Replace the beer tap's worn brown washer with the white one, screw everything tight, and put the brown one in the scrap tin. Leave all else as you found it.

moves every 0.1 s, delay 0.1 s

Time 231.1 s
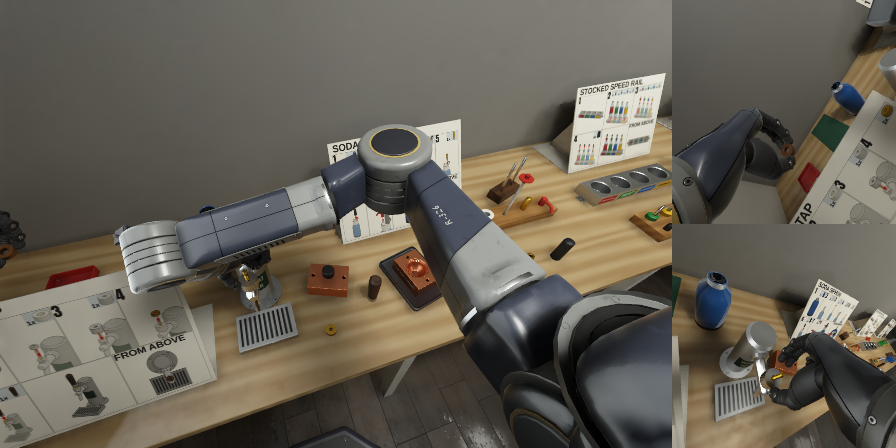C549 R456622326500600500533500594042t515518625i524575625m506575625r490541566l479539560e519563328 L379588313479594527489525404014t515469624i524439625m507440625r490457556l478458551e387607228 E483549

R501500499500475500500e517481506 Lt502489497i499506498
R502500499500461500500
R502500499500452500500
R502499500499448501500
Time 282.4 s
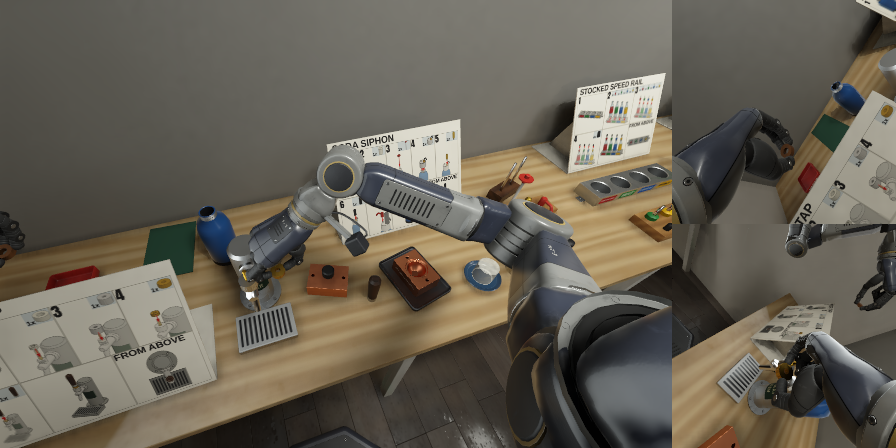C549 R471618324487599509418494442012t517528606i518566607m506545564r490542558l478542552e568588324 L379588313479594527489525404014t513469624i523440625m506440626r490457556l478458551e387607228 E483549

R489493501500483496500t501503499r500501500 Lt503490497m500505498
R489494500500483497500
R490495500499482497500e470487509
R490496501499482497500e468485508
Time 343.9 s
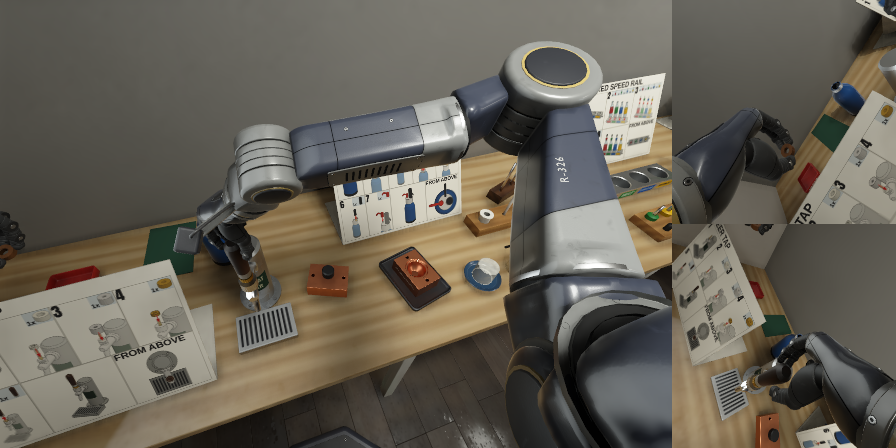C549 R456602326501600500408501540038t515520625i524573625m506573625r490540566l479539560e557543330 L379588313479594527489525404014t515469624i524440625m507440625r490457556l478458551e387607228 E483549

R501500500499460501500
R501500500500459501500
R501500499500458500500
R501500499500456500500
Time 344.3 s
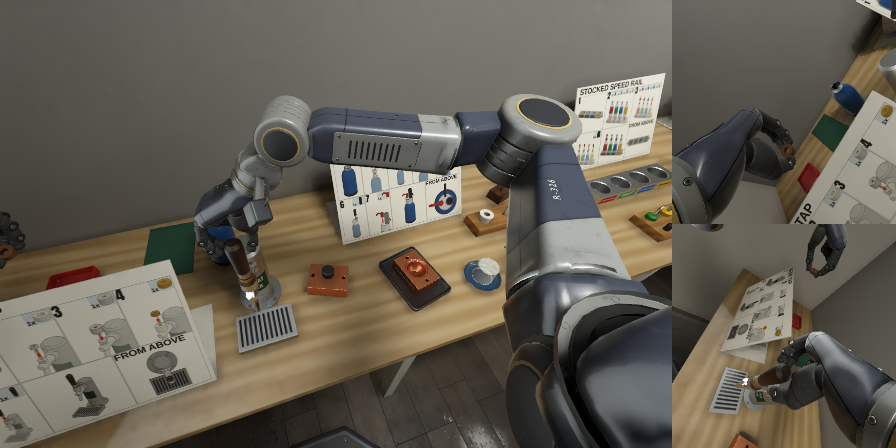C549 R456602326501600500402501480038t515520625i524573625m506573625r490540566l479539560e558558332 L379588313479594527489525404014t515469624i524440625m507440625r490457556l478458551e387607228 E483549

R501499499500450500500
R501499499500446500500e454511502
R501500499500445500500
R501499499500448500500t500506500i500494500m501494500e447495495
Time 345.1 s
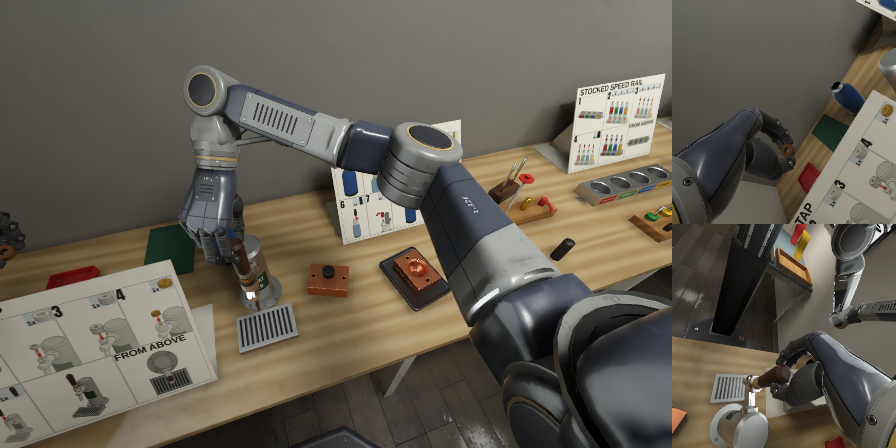C549 R456602326500600499489499401027t516525625i524566626m506567625r490540566l479539560e526563330 L379588313479594527489525404014t515469624i524440625m507440625r490457556l478458551e387607228 E483549

Rt500512497i499495499m500495498r500500498l500500498
R502500500501504500500t500513496i499494498m500494497r500500497
R502500499500517500500l501500497e518502504
R502499499500532500500t501510497m500494498r500500497
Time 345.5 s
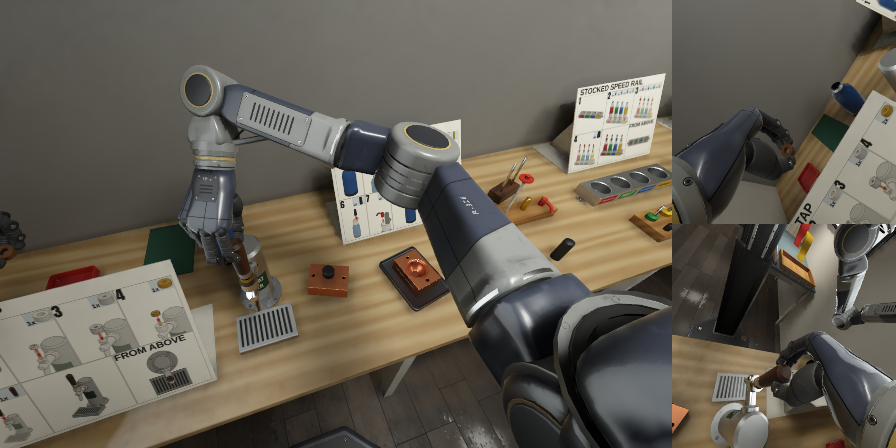C549 R456603326500600500479500402025t515527624i524566625m507567625r490540563l479539557e529563331 L379589313479594527489525404014t515469624i524440625m507440625r490457556l478458551e387607228 E483549

R502499500501545500500t502511497r500500497l501500498e545505507
R502499500501553500500t502513497m499493498l500500498
R502499500500556501500t502515496i499493498m499492497r500500497l500500498e552497501
R501499500500554501500i499492498m500491497l500500498e544484499
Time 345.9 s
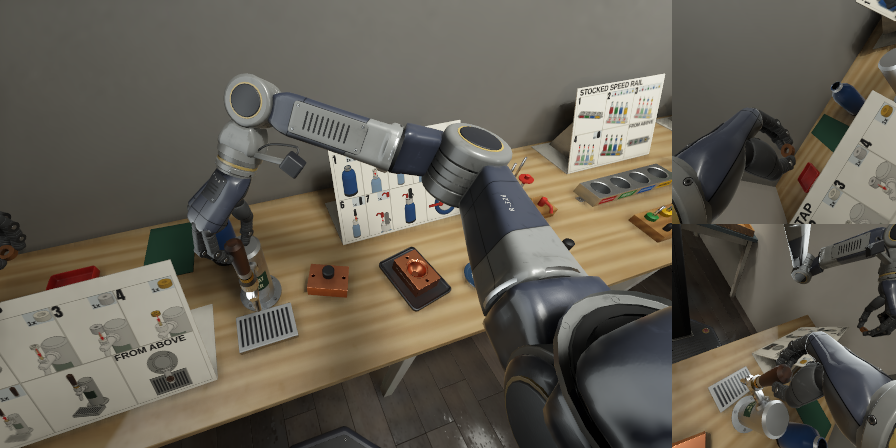C549 R456603326501600500419501442024t515527624i524566625m506567625r491540560l479540555e550564333 L379589313479594527489525404014t515469624i524440625m507440625r490457556l478458551e387607228 E483549

R501499500500549501500m500491497r500501497l500501498e533470496
R501499500501545501500l500501498 Le499500501
R501499500501542501500e510461494
R501499500501539501500t503515496i498492498r499501499l500501499
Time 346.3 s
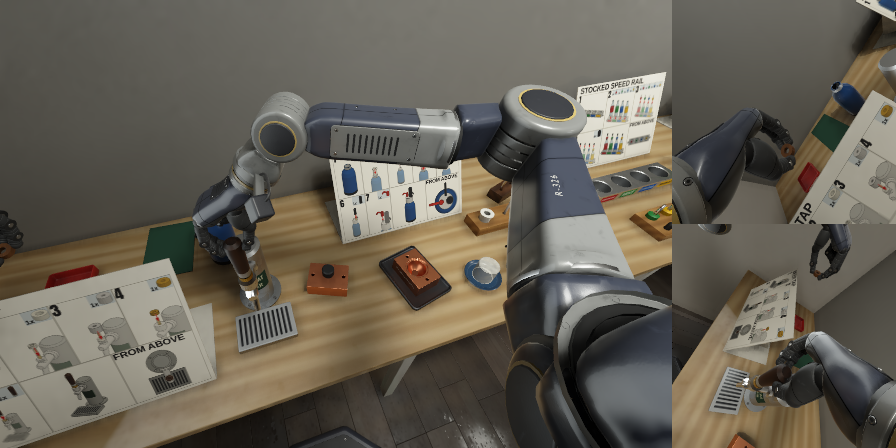C549 R456602326501600500400501499024t515527624i525566625m506567625r491541557l479540552e559553331 L379588313479594527489525404014t515469624i524440625m507440625r490457556l478458551e386607229 E483549

R502499500500538500500t502513497i498493498m500493498l500501499e491478497
R502499500500540500500t502510498i498494498m500494498r499501499e482485499
R501499500500542500500t501511497i498493498r500502499
R501499500501544500500
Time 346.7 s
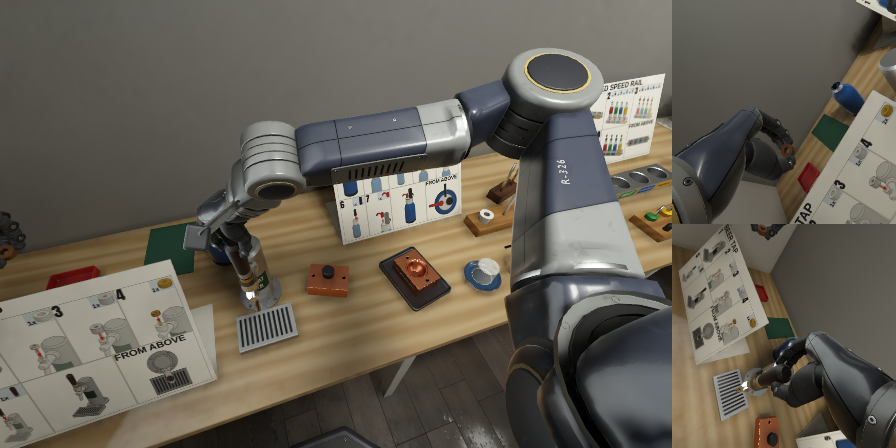C549 R456603326501600499421501562025t516527624i524566625m506566625r490542556l478542551e553540330 L379589313479594527489525404014t515469624i524440625m507440625r490457556l478458551e387607228 E483549

R502499500501549500500t501513496m500493497e454484495
R502499500501554501500t501512497m500494498
R502499500501556500500t501514497e443495490
R502499500500553500500t501516496i499492498m500493498
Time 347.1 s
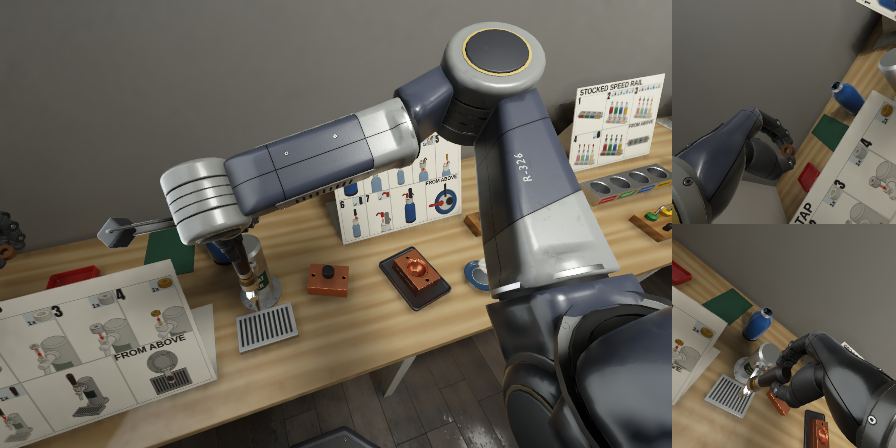C549 R456603326500600500477500597025t516526624i524566625m506566625r490543556l478542551e538536328 L379588313479594527489525404014t515469624i524440625m507440625r490457556l478458551e387607229 E483549

R502499500500544500500e460505490
R502499500500533500500t501511498i499495499m500495499
R502499500500518500500t501503500i500499500m500499500
Rt501499500i500502500m500501500
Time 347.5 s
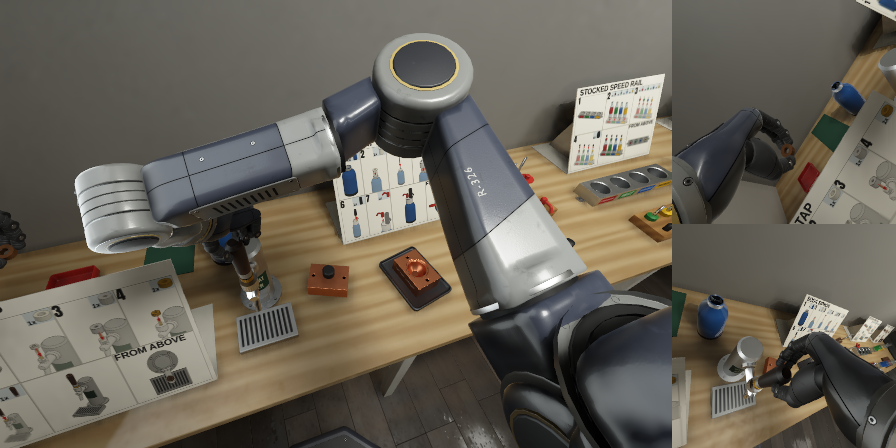C549 R456603326500600500535500594025t514526624i524565625m506566625r490543556l478542551e521537324 L379588313479594527489525404014t515469624i524440625m507440625r490457556l478458551e387607229 E483549

R502499499500501500500t501498500i500503500m500503500
Rt501497500i500504500m500504500
R501500499500501500500t501497500i500505500m500506500r500499501l500500501
R501500499500496500500t500497500i500505500r500498504
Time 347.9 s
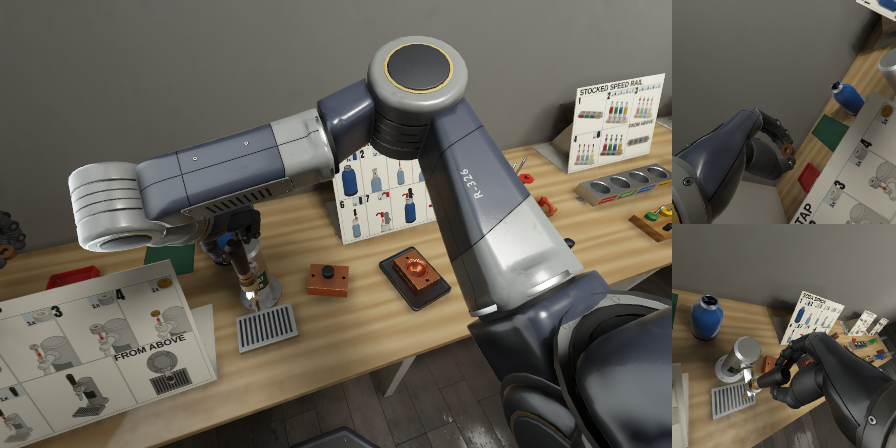C549 R456602326500600500538500593033t515522625i524570625m506570626r490543556l478542551e519538324 L379588313479594527489525404014t515469624i524440625m507440625r490457556l478458551e387607228 E483549

R502500499500483500500t500499500l501498505
R502499499500470500500r500499507l500499503e525492506
R502499499499457500500r500499505l501497504
R502500499499448500500r500499504l501498503e548497510
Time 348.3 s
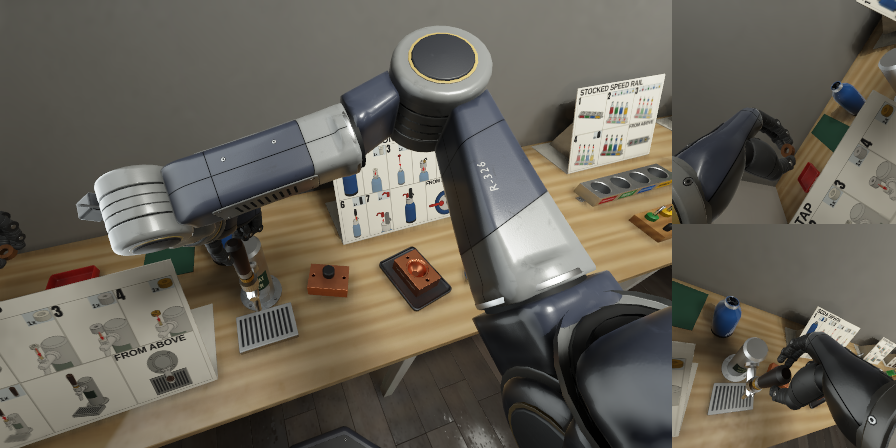C549 R456602326501600500496500600038t515521625i524573625m506573625r490540563l478540556e529536326 L379588313479594527489525404014t515469624i524440625m507440625r490457556l478458551e387607228 E483549

R502500500500445500500r500500502
R502499499500446501500r500500502e554510507
R501499499499451501500l500501501e547513504
R501499499499456501500e536511501
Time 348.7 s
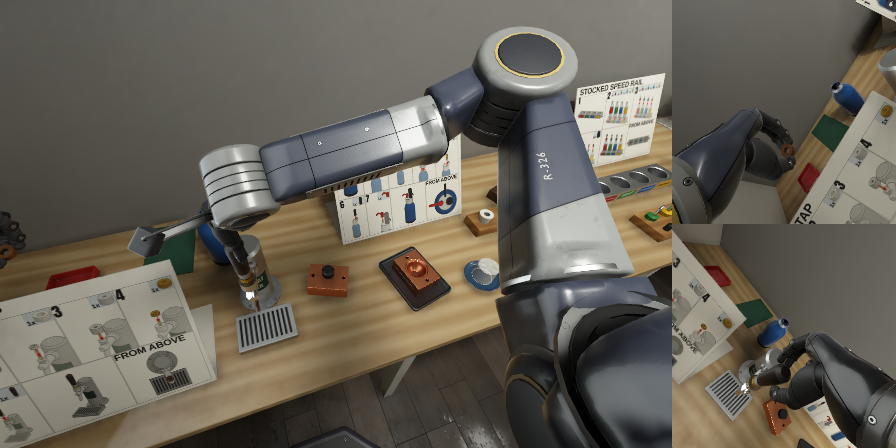C549 R456603326501600500426501567038t515521625i524573625m506573625r490540566l479538558e550538329 L379588313479594527489525404014t515469624i524440625m507440625r490457556l478458551e387607228 E483549

R501499499500459501500
R501499499500460501500l500500501
R501500500499461501500l500500501
R501500500499462501500e504528504
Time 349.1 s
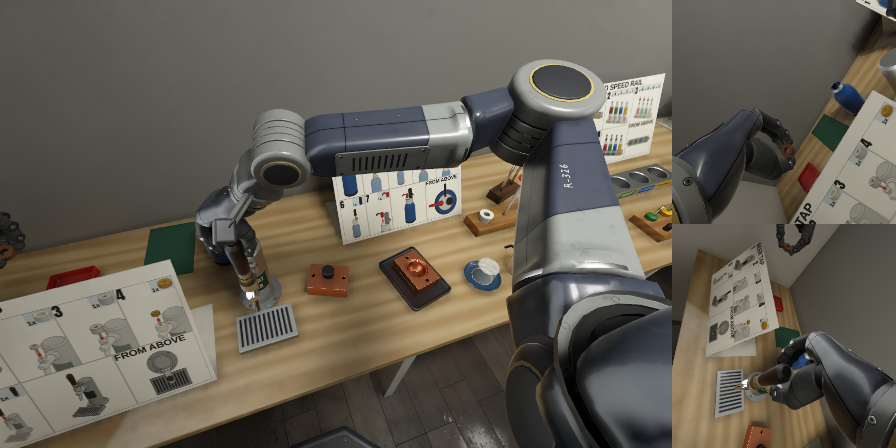C549 R456603326501600500401501513038t515521625i524573625m506573625r490540566l479539559e560549331 L379588313479594527489525404014t515469624i524440625m507440625r489457556l478458551e387607228 E483549

R501500500500461500500
R501499499500460500500
R501500498500454500500e472527505
R501500499500448500500
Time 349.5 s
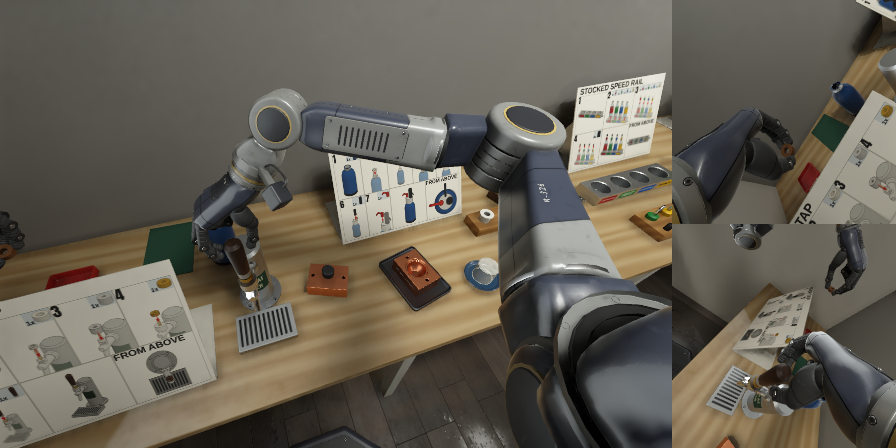C549 R456602326500600500412500453038t515521625i524573625m506573625r490540566l479539560e553560332 L379588313479594527489525404014t515469624i524440625m507440625r490457556l478458551e387607228 E483549

R501500499500445500500e449507501
R501500499500445500500t500504500i500497500m500496500
R501499499500453500500t500506500i500490500m500495500
R501499499500463500500i500496500m500495500e459494492
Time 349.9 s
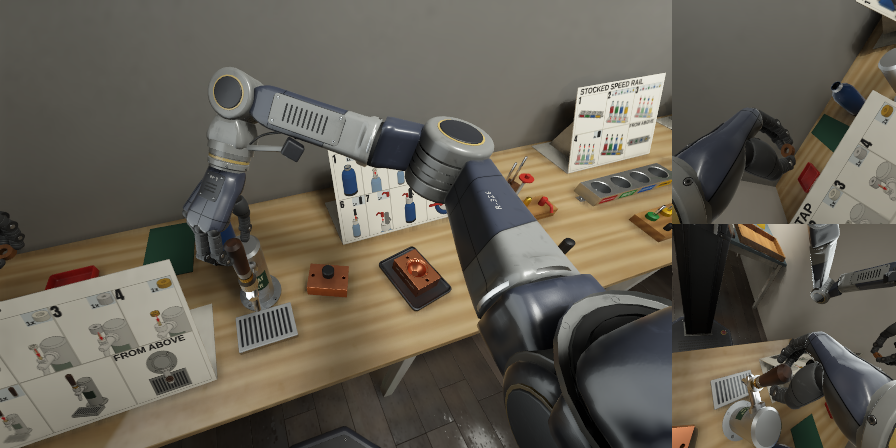C549 R456602326500600499470499405031t515524625i524569625m506570625r490540566l479539560e533562331 L379588313479594527489525404014t515469624i524440625m507440625r490457556l478458551e387607228 E483549

R502499499501478499500t500505500i500495500m500495500
R502499499501491499500t499502500i499499500m500499500
Rt500509498i499495499m500497499r500500499l500500499
R502500500501500500500t501516495i499493498m500494497r500500497l501500497
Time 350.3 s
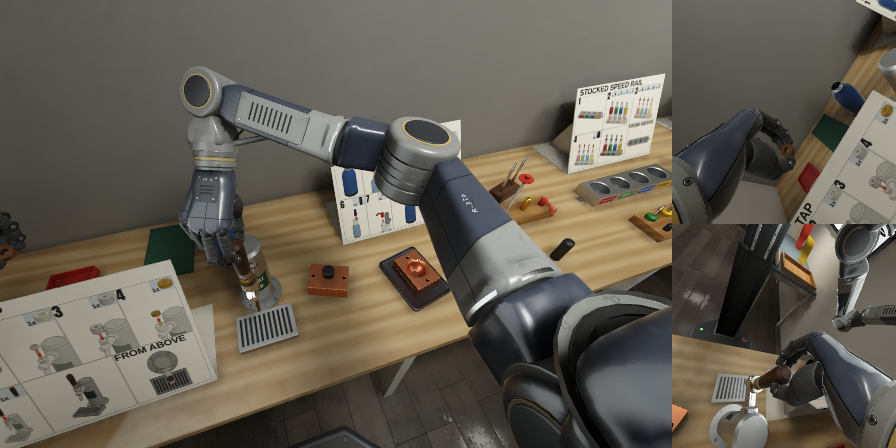C549 R456603326500600499491499400027t516525625i524567626m506567626r490540566l479539559e526561330 L379588313479594527489525404014t515469624i524440625m507440625r490457556l478458551e387607228 E483549

Rt501518495i499491498m500492497
Rt501518495i499490498m499491497r500500497l501501497
R501499499500502500500r500500497l500500497
R501499499500512500500r500500497
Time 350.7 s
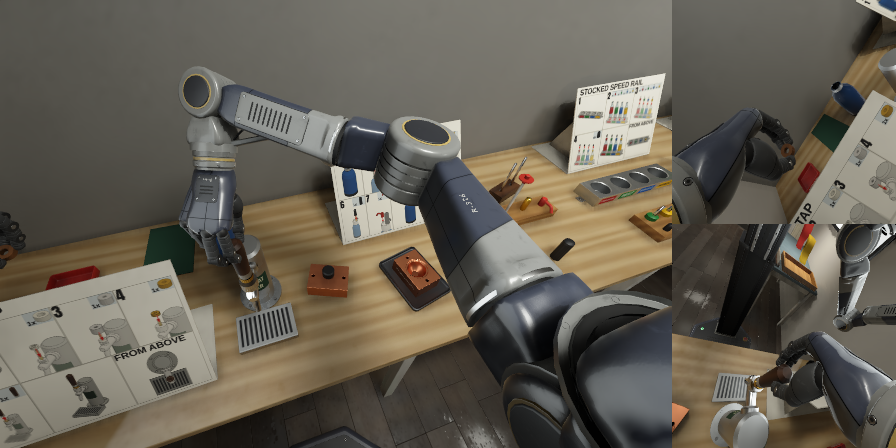C549 R456603326501600500490500401025t516527624i524565626m506567625r490540562l479539556e526561330 L379588313479594527489525404014t515469624i524440625m507440625r490457556l478458551e387607228 E483549

R501499500501526501500r500500497l500500498e527502507
R501500500501540501500
R501500500500550500500i498491497r500501497l500501498e551503505
R501499500500555500500
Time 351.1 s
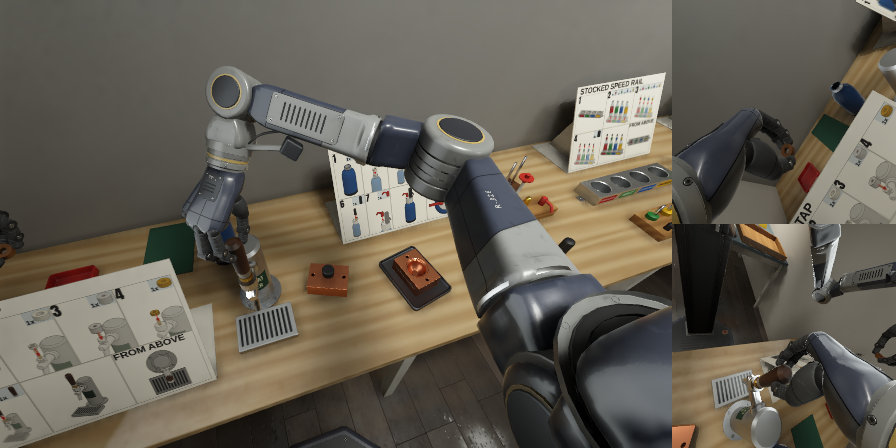C549 R456603326501600500439500421024t516527624i524565626m506567625r491540559l479540553e542562333 L379588313479594527489525404014t515469624i524440625m507440625r490457556l478458551e387607228 E483549

R501500501501555501500e546488499
R501499501501550501500t500517495r499501499l500501499e537472496
R501499501501545501500e524462494
R501499501500542501500e513457492
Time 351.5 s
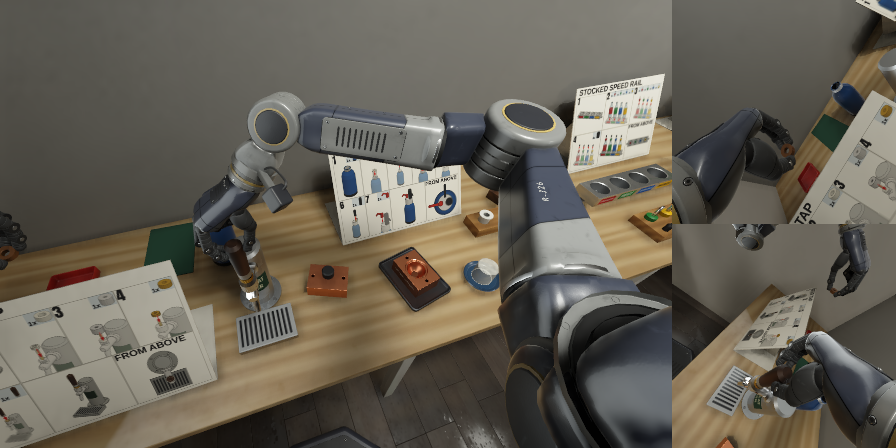C549 R456603326501600500401501484024t516527624i524565625m506567625r490541557l478541552e558552332 L379588313479594527489525404014t515469624i524440625m507440625r490457556l478458551e387607228 E483549

R502499502500540501500r500501499l500501499
R502499502501538500500
R502500501501538499500e486480496
R502499501501541500500e481506504
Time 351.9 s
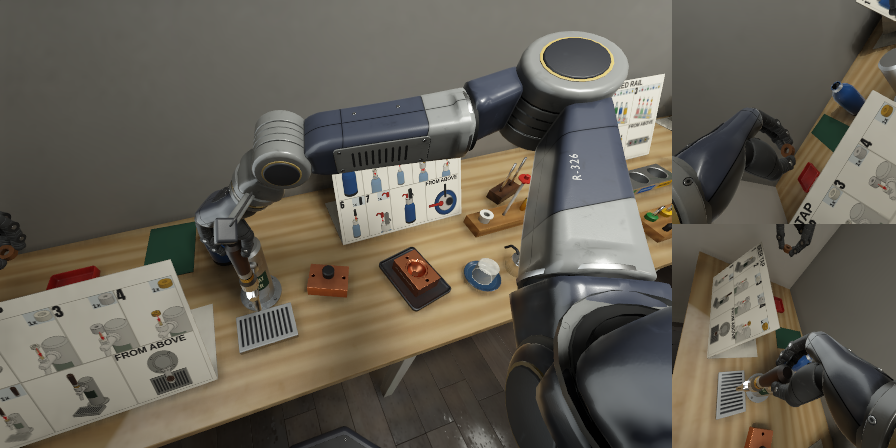C549 R456603326501600499409501540024t515527624i524565625m506567625r490542556l478542551e557537329 L379589314479594527489525404014t515469624i524440625m507440625r490457556l478458551e387607229 E483549

R502499502501544500500e473517508
R502499502501548500500
R503499501501552500500
R503499501501555500500e445492492
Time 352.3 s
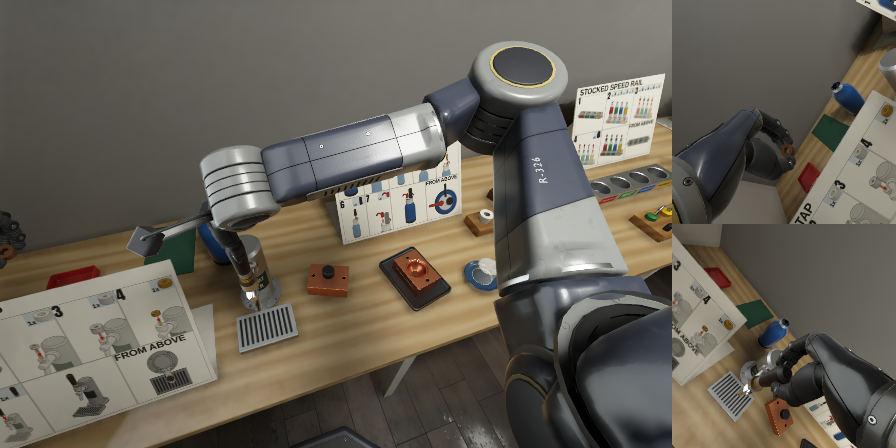C549 R456603326500600499448501585024t516527624i524565625m506566625r490542556l478542551e546541330 L379588314479594527489525404014t515469624i524440625m507440625r490457556l478458551e387607228 E483549

R503499501500556499500e444493488
R503499501500549499500e452496487
R503499500501539499500t499516496i499492498m500493498r500501500
R504499500501525499500t500507498i500497499m500497499
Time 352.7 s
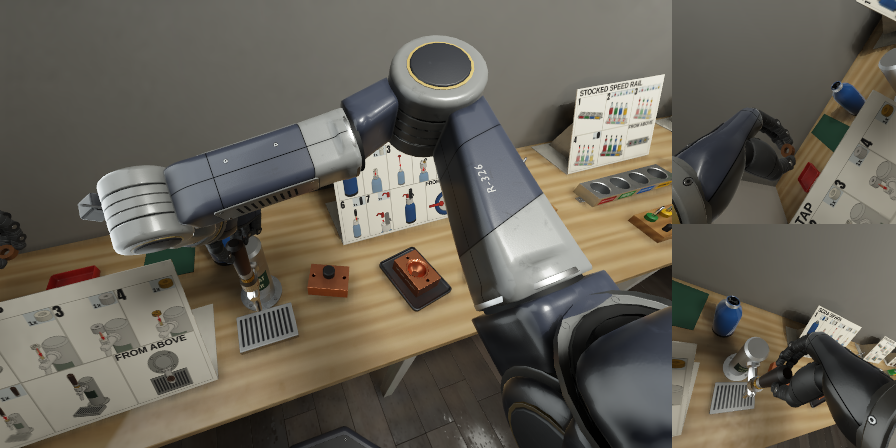C549 R456603326500600499521501598024t515526624i524565625m506566625r490542556l478542551e525538326 L379589314479594527489525404014t515469624i524440625m507440625r490457556l478458551e388607229 E483549

R504499500500511500500t501500500i500501500m500501500r500499500
Rt501499500i500502500m500502500r500499500
R503499499500500500500t501498500i500504500m500503500
Rt500498500i500505500m500504500 Lt502490498m499504499
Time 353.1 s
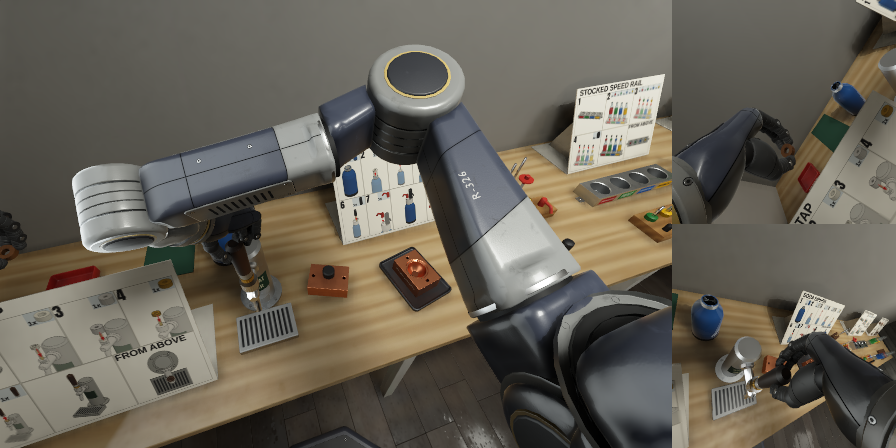C549 R456603326500600500537500593029t516523625i524566625m506567625r490542556l478542551e519540325 L379589313479594527489525404014t515469624i524440625m507440625r490457556l478458551e387607228 E483549

Rt499497499i500506500m500505500r500499502l500499501
R501500499500491500500t499497499r500499506l501498505e507495501
R501499499500477500500t499499500r500499505l500499504
R502499499499462500500l500500504
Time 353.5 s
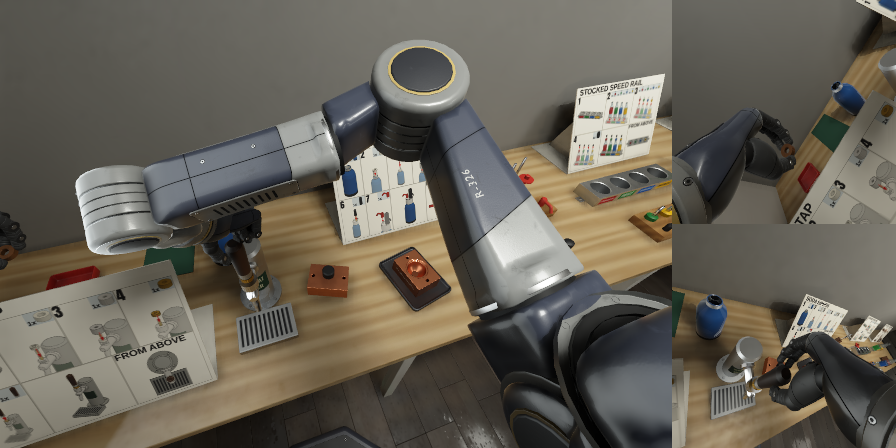C549 R456603326500600500528500596038t516520624i524573625m506573625r490541560l478540554e520539325 L379589313479594527489525404014t515469625i524440625m506440626r489457556l478458551e387607228 E483549

R502499499499451500500r500500502l500499504e545495510
R502500499500446500500m501500500r500500502
R502500499500445501500r500500502l501499503e555507508
R501499499499448501500r500500502
